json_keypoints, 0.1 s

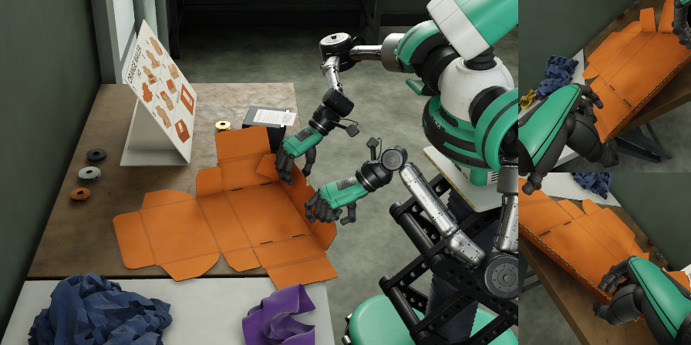R 445 -107 48, 10 3 -99, 97 20 11, 23, tips 15 27 124, 21 64 125, 4 66 125, -12 63 122, -28 67 109. L 440 110 69, 14 -3 -99, -97 19 -14, 37, tips 15 -11 114, 15 -83 117, 6 -43 75, -10 -40 66, -21 -39 60. Base. Camera 919 1228 1011, -23 -80 -56, -96 27 1
{"right": {"points": [432.9, -110.2, 167.6, 424.2, -111.4, 46.0, 466.1, -102.6, 50.5], "thumb": [15.2, 27.0, 124.3], "index": [20.6, 64.1, 125.2], "middle": [4.0, 66.1, 125.0], "ring": [-12.5, 63.0, 122.0], "little": [-28.1, 66.6, 109.3]}, "left": {"points": [423.2, 113.0, 187.9, 411.8, 115.3, 65.0, 467.7, 104.5, 73.1], "thumb": [15.0, -11.0, 114.2], "index": [15.1, -83.5, 117.2], "middle": [5.9, -43.4, 74.8], "ring": [-9.9, -40.1, 66.1], "little": [-21.1, -39.0, 60.0]}, "base": [0.0, 0.0, 0.000]}

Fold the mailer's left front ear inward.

{"right": {"points": [437.4, -109.3, 159.2, 432.4, -109.8, 38.0, 467.0, -102.6, 41.8], "thumb": [15.2, 30.1, 124.3], "index": [20.6, 59.1, 125.2], "middle": [4.0, 62.1, 125.0], "ring": [-12.5, 57.0, 122.0], "little": [-27.1, 61.6, 109.3]}, "left": {"points": [424.1, 113.6, 181.5, 414.3, 115.6, 58.9, 467.1, 105.5, 66.6], "thumb": [15.0, -13.0, 110.2], "index": [15.1, -80.5, 112.2], "middle": [5.9, -43.4, 74.7], "ring": [-9.9, -40.1, 65.9], "little": [-21.6, -39.2, 60.4]}, "base": [-0.1, -0.1, 0.000]}
